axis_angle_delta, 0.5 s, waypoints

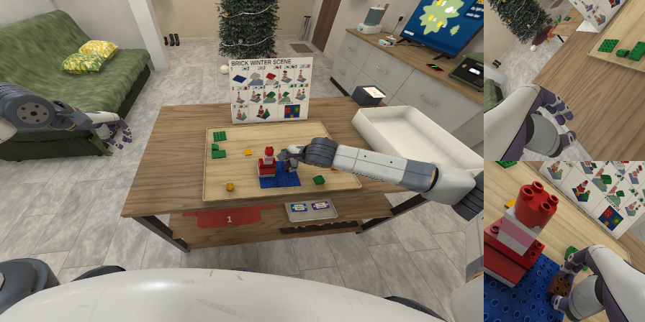R 538 -153 837, 0 0 -100, 99 17 0, 25, tips 15 27 124, 24 67 125, 7 67 125, -10 42 56, -22 42 51. L 468 430 991, 0 0 -100, -99 17 0, 16, tips 15 -31 124, 24 -62 126, 6 -62 125, -10 -40 66, -22 -39 60. Base. Head 5 51. Camera 124 7 1365, 62 5 -78, 9 -100 0

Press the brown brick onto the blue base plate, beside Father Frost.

right position: 0.0 0.0 -2.4; rotation: -0.76 0.34 -0.55 0.1; gripper: 1.0; thumb: 0.5 4.2 -2.0; index: -0.3 -2.0 -0.8; middle: -0.1 -2.2 -1.0; ring: 0.0 -0.1 0.1; little: 0.0 0.0 0.0
left position: 0.1 0.0 0.0; rotation: 0.39 0.92 0.00 0.1; gripper: 1.6; thumb: 0.0 0.0 0.0; index: 0.0 0.0 0.0; middle: 0.0 -0.1 0.1; ring: 0.0 0.0 0.0; little: 0.0 -0.1 0.0
base: 0.0 0.0 0.0
